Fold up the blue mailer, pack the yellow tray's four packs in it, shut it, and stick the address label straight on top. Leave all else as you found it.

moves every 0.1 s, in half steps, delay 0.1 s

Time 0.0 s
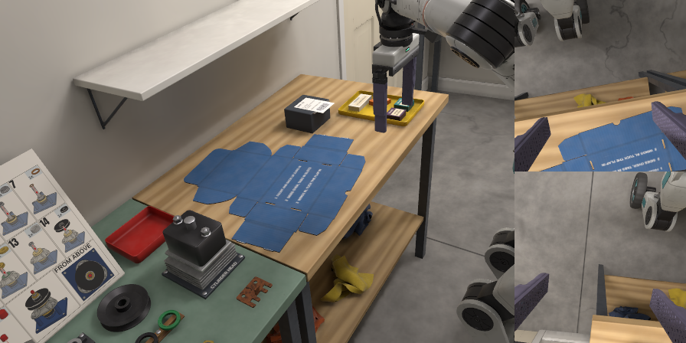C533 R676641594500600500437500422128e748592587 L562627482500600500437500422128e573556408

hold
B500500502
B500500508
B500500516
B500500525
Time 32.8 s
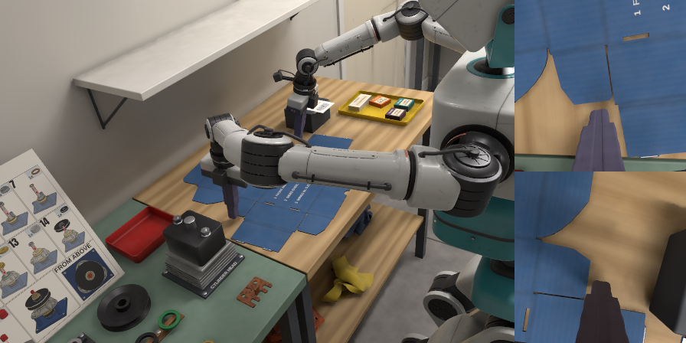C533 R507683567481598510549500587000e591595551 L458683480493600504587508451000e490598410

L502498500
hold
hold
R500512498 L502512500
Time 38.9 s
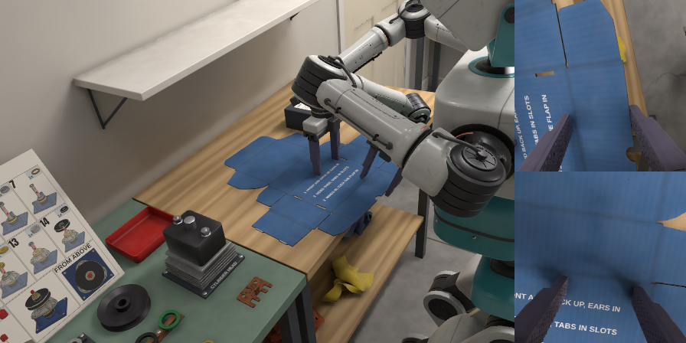C533 R525687529500600500568500574081e592594552 L554686500474593524568536436072e517584450

L492474506500500500497
L492470508500500500497
L489466511
L487462513
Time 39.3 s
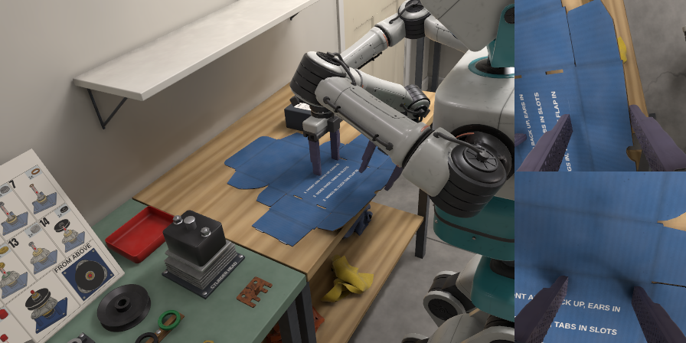C533 R525687529500600500568500573081e592594552 L554680500474594524568535436071e516581448

L481460517
L477460521500500502485
L475462521502500502500
L473468523504500504480
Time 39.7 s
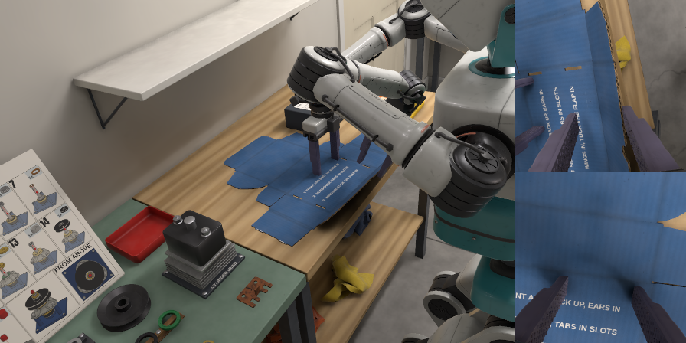C533 R525687529500600500568500573081e591594552 L550672503474593524568536436056e515578444

L473480523506500506500
L471492525506500508487
L467500530508498510500
L466506532511500513500
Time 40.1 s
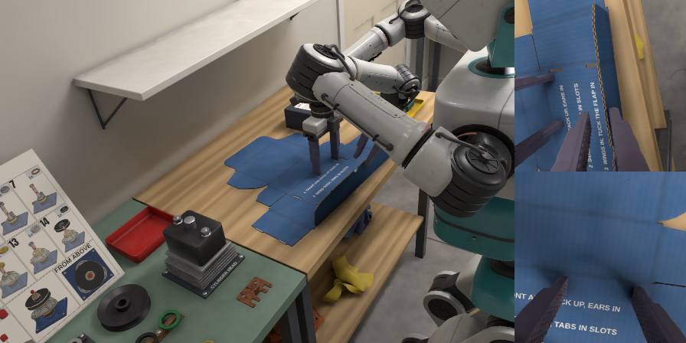C533 R525687529500600500568500573081e591594552 L545670508469591529567542439024e515577444

L466516532513500513500
L464522532513500513500e513504513
L467530528513500513500
L473534523513500513500
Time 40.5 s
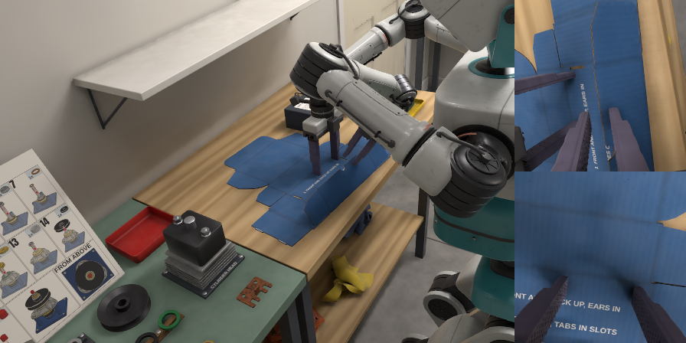C533 R525687529499600500568500573081e592595552 L539674514460584537561555443024e517578447

L479536519509500512500
L483536515506500508500
L483540515
L485542513
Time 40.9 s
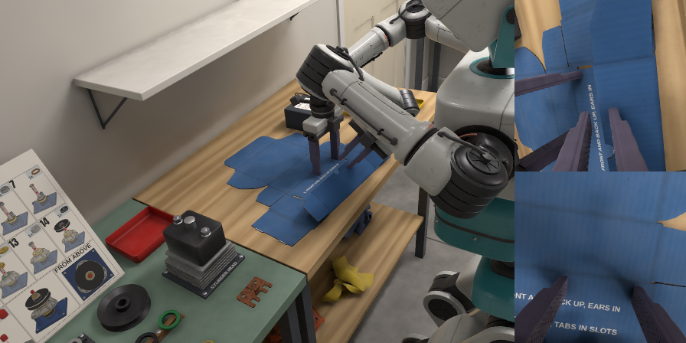C533 R525687529499600501568500573081e591595552 L537677516454578542557562447022e519580450

hold
L487536511
hold
hold
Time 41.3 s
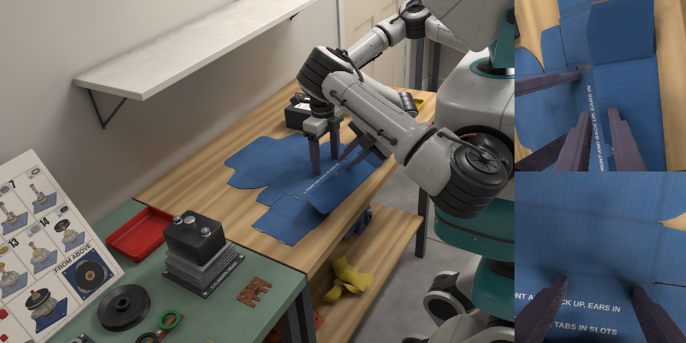C533 R525687529499600501568500573081e591595552 L536678516454578542558562447022e519581450

hold
hold
hold
L500486498498500498500
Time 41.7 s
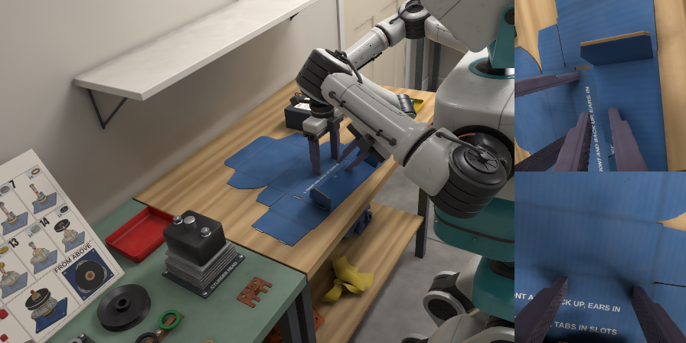C533 R525687529499600501568500573081e592595552 L536679517455579542558562447023e519582451

L510454492498500496503
L517430483496500494500
R502530500 L521424479494500492505
R502510500 L519448477487500487500
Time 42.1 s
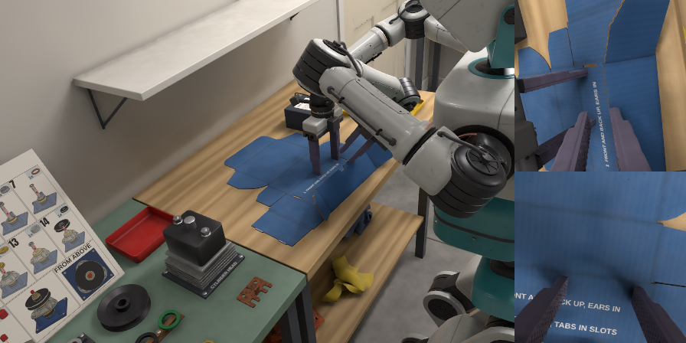C533 R525687529500600500568500573081e592595552 L539666513458582539560558445029e518574445

R502488504498500500492 L517480475483500483500
R505476522492500506500 L519494475481500479500
R510470542487498515482 L521496473481500479504e481502485
R515474561479498519500 L517500475481500477500e481508487
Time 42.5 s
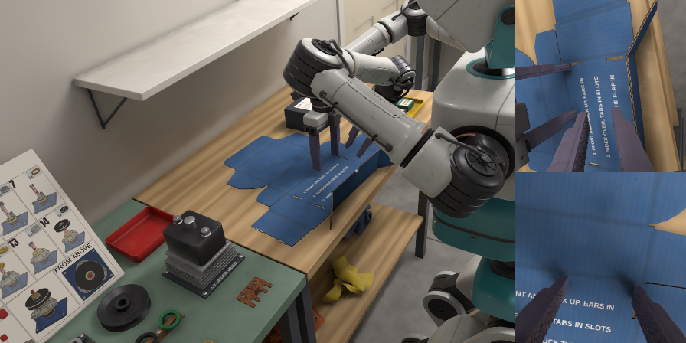C533 R526682534495600495567507574081e599593556 L543663508471592527567540438033e514573440

R518476575471500523472 L515504477479500477500
R524482583461500528500 L513506479481500479500
R530488587456498532492 L513506481483500483503
R530494583458498534500 L511506483485500485500
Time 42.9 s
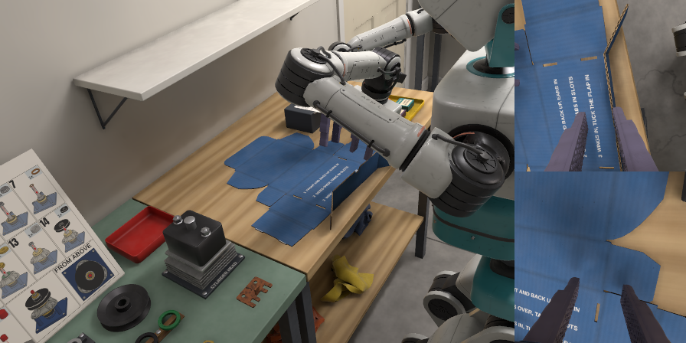C533 R531678551474591468562541567045e623603567 L546663503486598514572520433036e510577438

R526498571464498532500 L507506488487500487500
R518510547473498523500 L504504492492500490500
R511520525481500517500
R504516510491500510500
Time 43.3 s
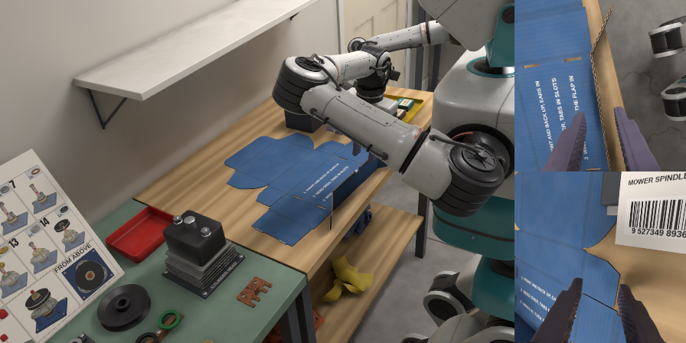C533 R536679562458575449551566556045e632613568 L547664501493599507573510432036e508580438

R502506504
hold
hold
hold
hold
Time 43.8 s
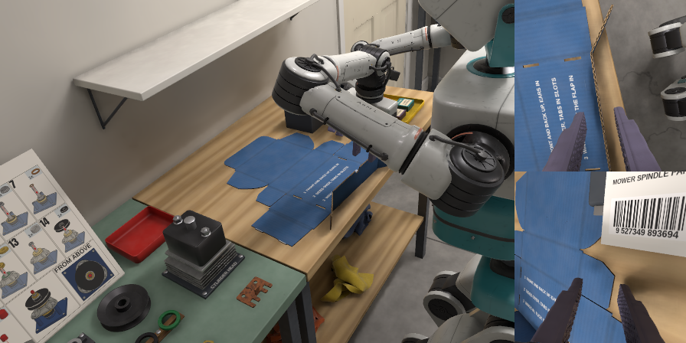C533 R536680563457574449550567555045e633614568 L547664501493599507573510432036e508580438

R500502498
hold
hold
R500502500
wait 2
L498520502
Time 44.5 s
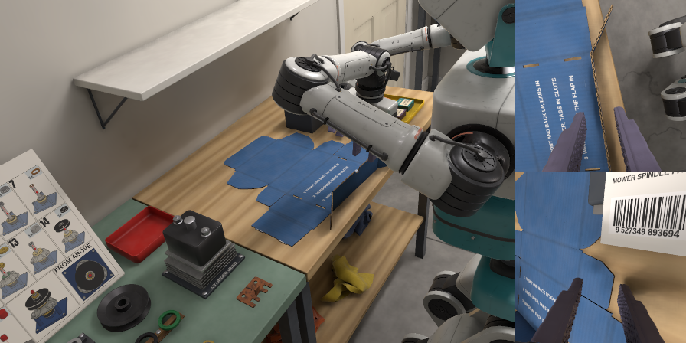C533 R536680563457574449550567555045e633614568 L547664501493599507573510432036e508580438

L494540502500500500494
L492552504
L494554504500500500482
L498546502
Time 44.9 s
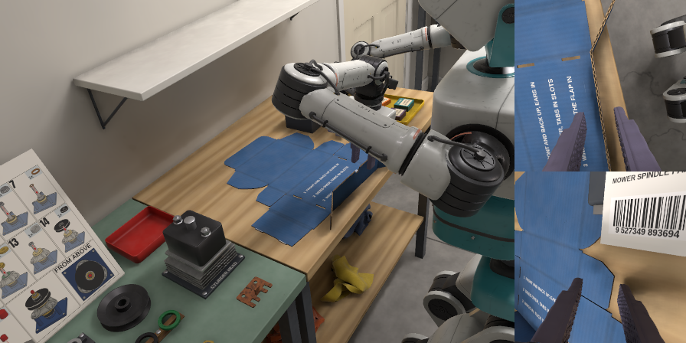C533 R536680563457574449550567555045e633614568 L546673502493599507573510432036e507585440

L498530502
L500514502
L500504500
hold
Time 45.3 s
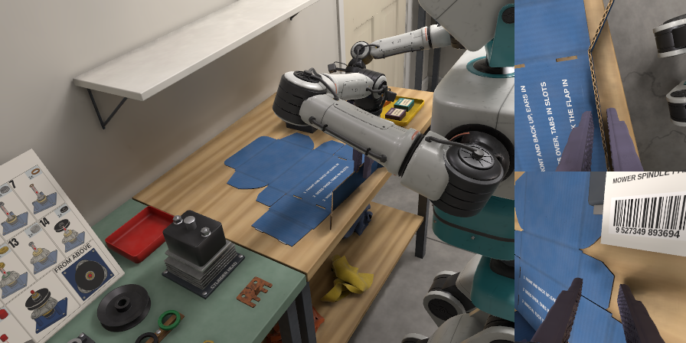C533 R536680563457574449550567555045e633614568 L546678502493599507573510432018e507587441

L500500500500500500482
hold
L500500500
hold
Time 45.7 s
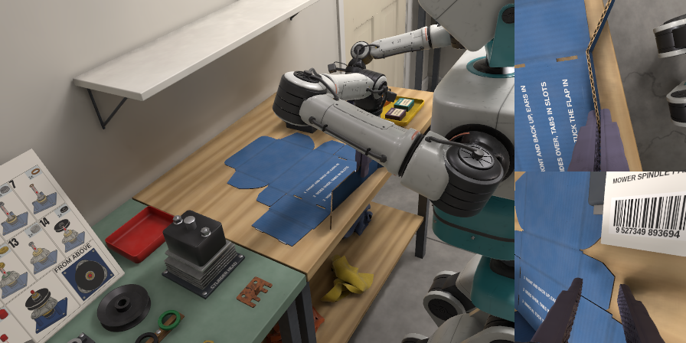C533 R536680563457574449550567555045e633614568 L546678502492599507573510432003e507587441

hold
R496502498 L498492498504500496500
R494504496 L498484498508500494500
R494506494 L496484498510500494500
R496506494 L498486498508500494500
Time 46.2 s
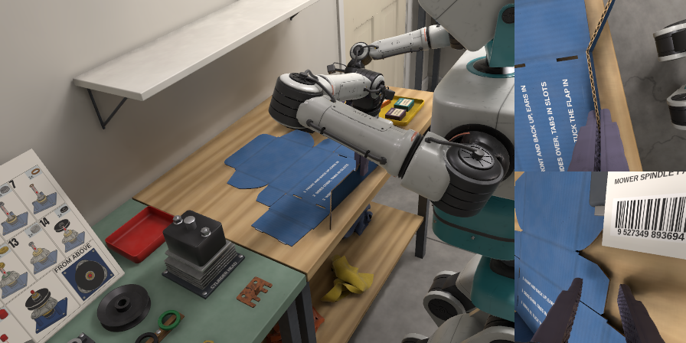C533 R535681562457574449550567555045e632614568 L545676502496599511573511433003e504587437

R491504488 L498492498506500494500
R483502483
R479500479
R481500479
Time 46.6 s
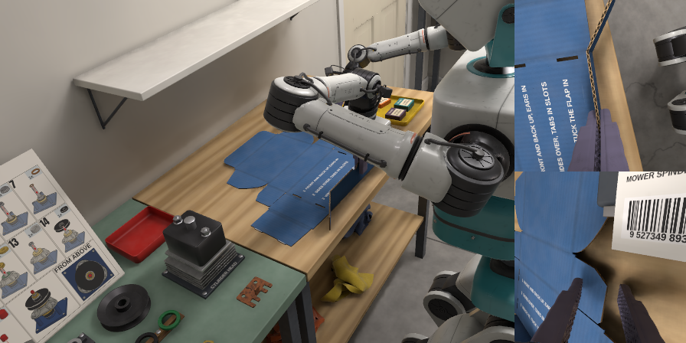C533 R532682559457574449550567555045e630615568 L545675501498599513573511433003e503587435

R489500487
hold
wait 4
R500498502
hold
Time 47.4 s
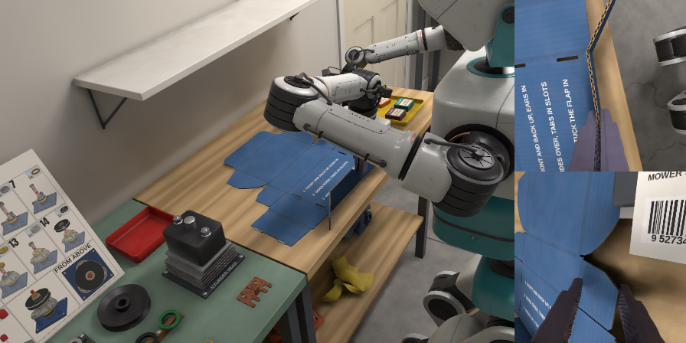C533 R531682557457574449550567555045e629615568 L545675501498599513573510433003e503587435

hold
hold
L502508502498500502500
L504514504494500506500
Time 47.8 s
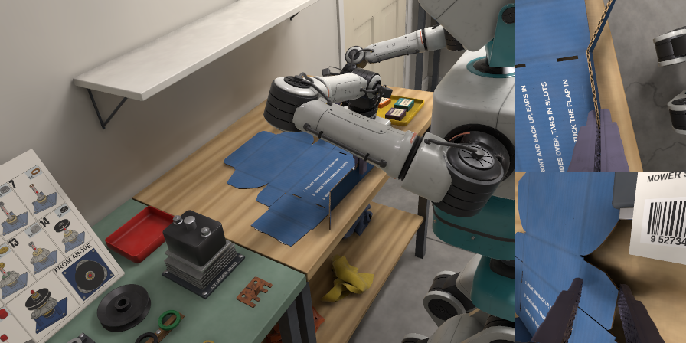C533 R531681557457574449550567555045e629615568 L545676501497599512573511433003e504587436

L504516504492500506500
L502514502492500506529
L502508502
hold
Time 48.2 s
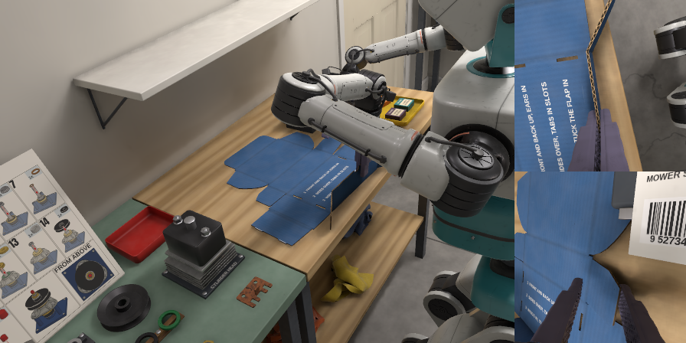C533 R531682557457574449550567555045e629615568 L546678502493599508573511433003e507587441

L500500500
hold
hold
hold
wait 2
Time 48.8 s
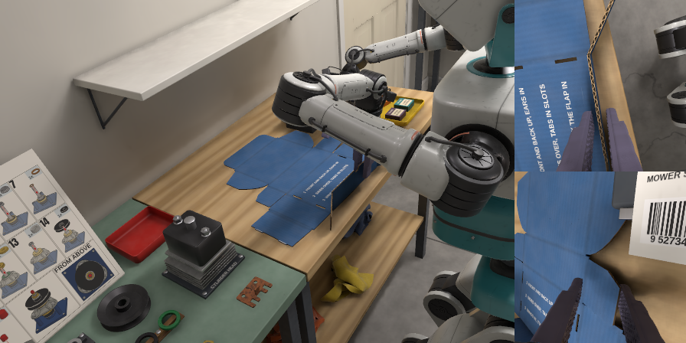C533 R531681557457574449550567555045e629615568 L546678502493599508573511433032e507587441

hold
L500496500
L502476498
L502452496498502500503
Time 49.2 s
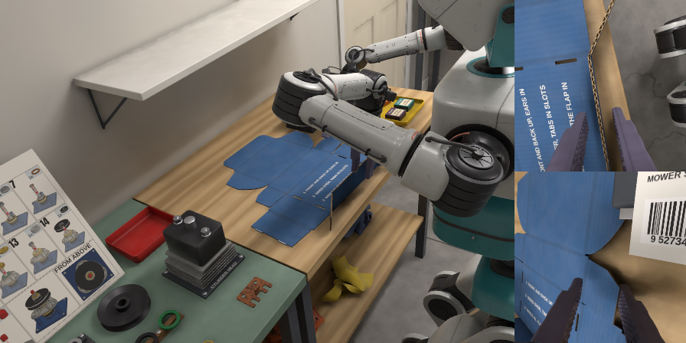C533 R531681557457574449550567555045e629615568 L546676502493599507573510433032e507586440

L502434498498508502500
L498432502498520504508e507464488
Re498494500 L485454513498548508500e504480492
L469482524497574510505e498504500
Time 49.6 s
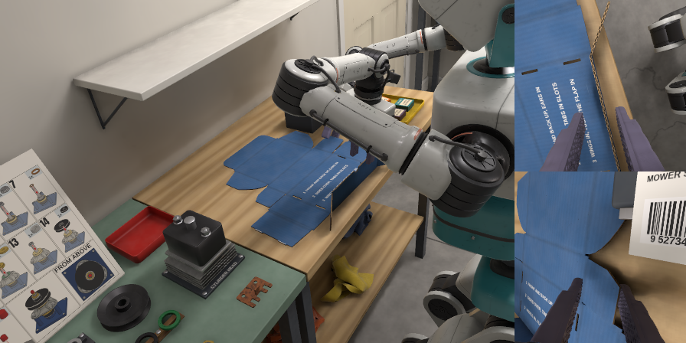C533 R531681557457574449550567555045e629614568 L545663503490599508558512419040e508580438

L463498530495586512500e496514504
L464506532495588514516
L464524532495586514500
L460544534493584512519
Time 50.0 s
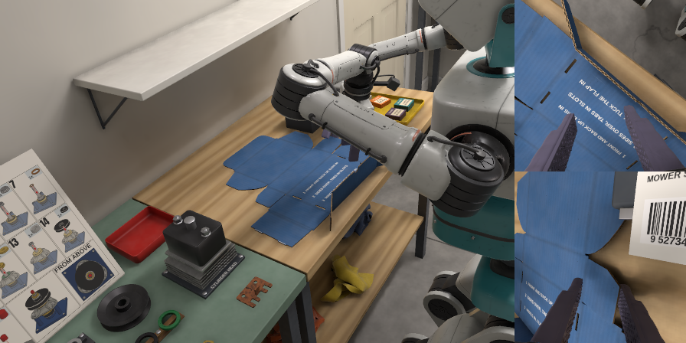C533 R531681557457574449550567555045e629614568 L537665510487599511495511401061e507585439

L458558536491582512500
L460564534493578514511
L467556528495566512500
L475544521496550508500
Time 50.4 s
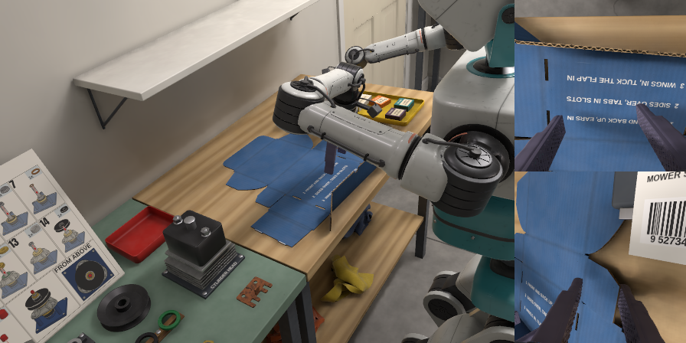C533 R531681557457574449550567555045e629614568 L528678517485598513441502419091e506594442

L487538513498526504500
L496536504500508502500
L500530500
L500526500
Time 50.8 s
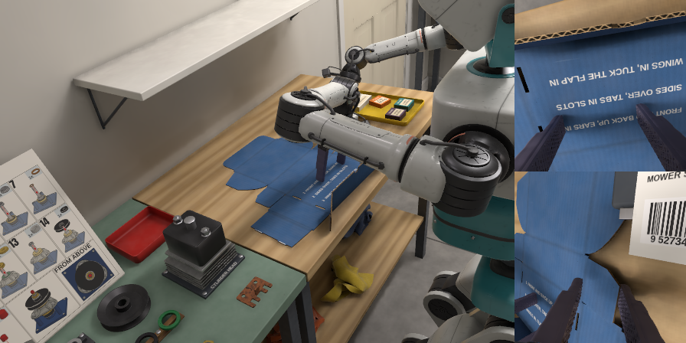C533 R531681557457574449550567555045e629614568 L526686519485598514432500427091e506599444

L500522500
L500528500
L500530498
R498502502498500498500
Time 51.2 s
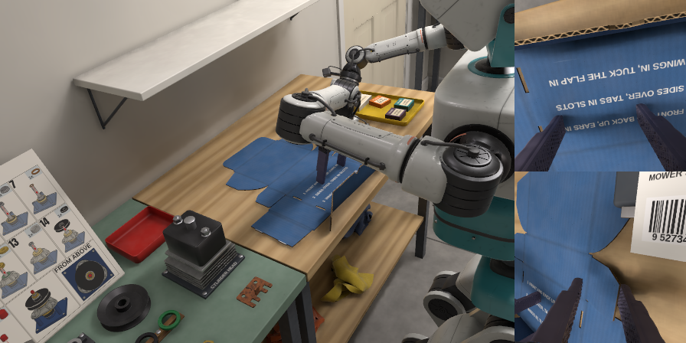C533 R531681557457574449550567555045e629614568 L526686519484598515432500427091e506599444

hold
R498502502
R498502500500500500497
R494498500498496496500
R490492498494490494500
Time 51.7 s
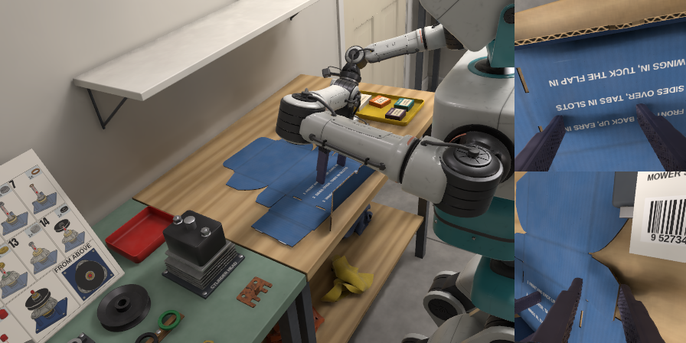C533 R531681557458574448550567555045e627614567 L526686519484598515432500427091e506599444

R486492499492488494500
R488496497490490497500
R488502493482492505480
R487510489478494509470
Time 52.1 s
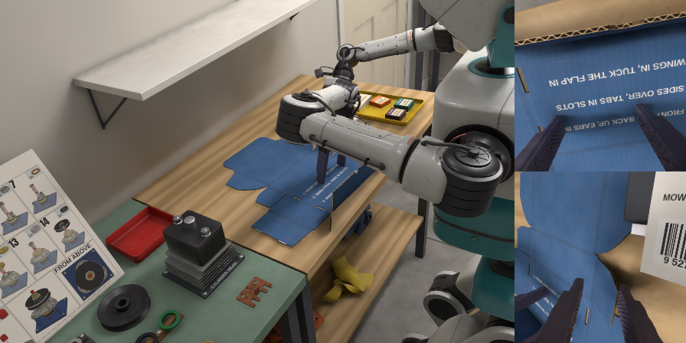C533 R529679556464571440547570554032e618617566 L526686519484598515432500427091e506599444

R485512485498496496500
R483510483519500481488
R488504491519500483500
R492504494
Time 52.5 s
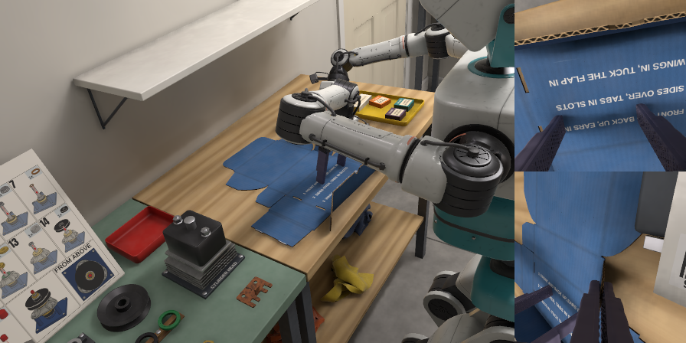C533 R526681553469574441550566556002e614614564 L526686519484598515432500427091e506599444

hold
hold
R500500494511500517500
R507494490526498537500
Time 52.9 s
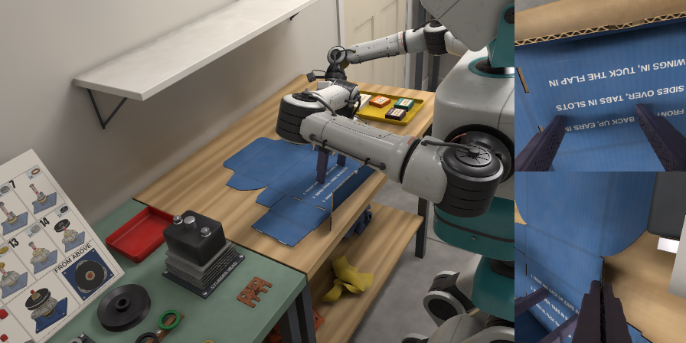C533 R526681553469576443550564558002e618613566 L526686519484598515432500427091e506599444

R513488487535498550500
R517486485537494554500
R521488485535486558500
R523490485533480558500
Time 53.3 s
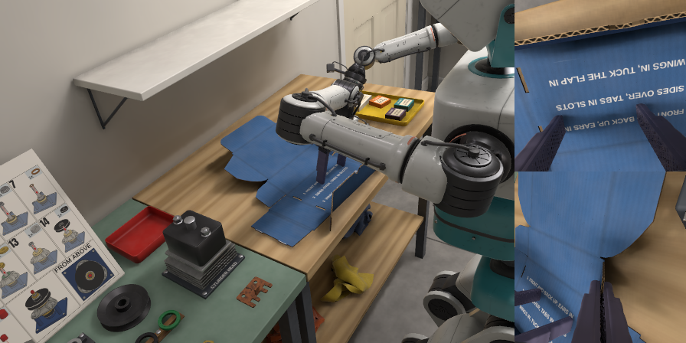C533 R529677551440571464525560576002e646613568 L526686519484598515432500427091e506599444

R521494485529476553500
R519496485526474547500
R517500487526472543500
R514502491524466539500
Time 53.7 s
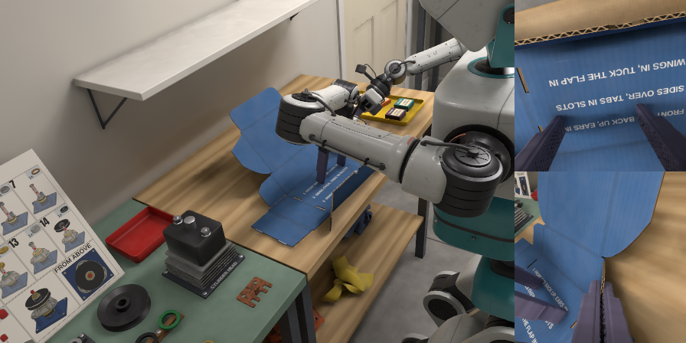C533 R533675549419549467492546588002e660621564 L526686519484598515432500427091e506599444

R512502493522462535500
R510502496522462535500
R508502496524460535500e474532499
R506502496522460533500
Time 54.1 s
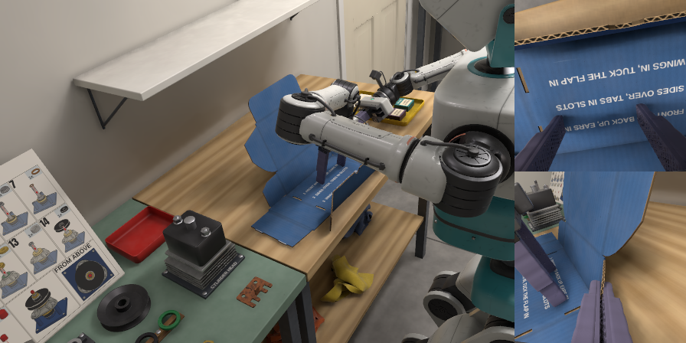C533 R536676548418531452459526587002e658630562 L526686519484598515432500427091e506599444

R504500496519464527500
R502500498519468521500
R500500498517468517511
R498500498511476511500
